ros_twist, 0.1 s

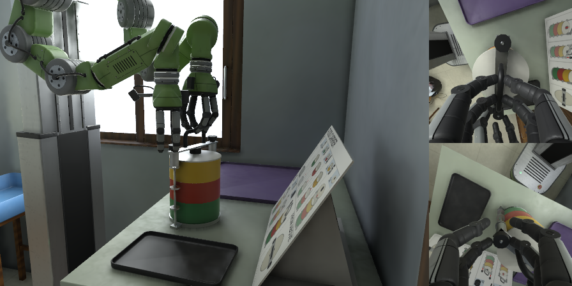R 446 -179 224, 0 1 -100, -56 83 1, 29, tips 19 -23 146, 18 22 146, -18 22 146, -18 -21 146. L 477 -76 253, -2 -8 -100, 99 -17 0, 4, tips 18 10 146, 18 -10 146, -18 -11 146, -18 9 145. Base. Camera 878 -874 384, -40 90 -19, 91 40 1

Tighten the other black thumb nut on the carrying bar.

right_twist: {linear: {x: 0.022, y: -0.013, z: -0.007}, angular: {x: 0.00, y: -0.02, z: 1.85}}
right_gripper: {position: 0.033}
right_thumb: {thumb_x: 0.000, thumb_y: 0.000, thumb_z: 0.000}
right_index: {index_x: 0.000, index_y: 0.000, index_z: 0.000}
right_middle: {middle_x: 0.000, middle_y: 0.000, middle_z: 0.000}
right_ring: {ring_x: 0.000, ring_y: 0.000, ring_z: 0.000}
left_twist: {linear: {x: 0.000, y: 0.000, z: 0.000}, angular: {x: 0.00, y: 0.00, z: 0.00}}
left_gripper: {position: 0.000}
left_thumb: {thumb_x: 0.000, thumb_y: 0.000, thumb_z: 0.000}
left_index: {index_x: 0.000, index_y: 0.000, index_z: 0.000}
left_middle: {middle_x: 0.000, middle_y: 0.000, middle_z: 0.000}
left_ring: {ring_x: 0.000, ring_y: 0.000, ring_z: 0.000}
cmd_vel: {linear: {x: 0.000, y: 0.000}, angular: {z: 0.00}}
